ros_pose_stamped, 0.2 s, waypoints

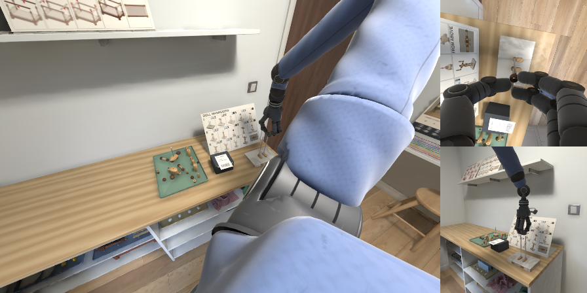R 272 -855 203, 0 -1 -100, -90 43 -1, 4, tips 0 -15 159, 15 15 160, -15 7 159. Base. Head -56 40. Camera 99 -80 723, 43 -63 -64, -83 -56 0
pose: {position: {x: 0.2718, y: -0.8555, z: 0.2026}, orientation: {x: -0.532, y: 0.847, z: -0.004, w: 0.000}}
gripper: {position: 0.0040}
thumb: {thumb_x: 0.0000, thumb_y: -0.0154, thumb_z: 0.1591}
index: {index_x: 0.0152, index_y: 0.0152, index_z: 0.1605}
middle: {middle_x: -0.0152, middle_y: 0.0070, middle_z: 0.1590}
base: {forward: 0.0000, left: 0.0000, turn_left: 0.000}
head: {pan: -0.981, tilt: 0.695}

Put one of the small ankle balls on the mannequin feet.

pose: {position: {x: 0.2686, y: -0.8567, z: 0.1969}, orientation: {x: -0.531, y: 0.847, z: 0.001, w: 0.003}}
gripper: {position: 0.0000}
thumb: {thumb_x: 0.0000, thumb_y: -0.0128, thumb_z: 0.1570}
index: {index_x: 0.0152, index_y: 0.0110, index_z: 0.1585}
middle: {middle_x: -0.0152, middle_y: 0.0076, middle_z: 0.1591}
base: {forward: 0.0000, left: 0.0000, turn_left: 0.001}
head: {pan: -0.978, tilt: 0.695}
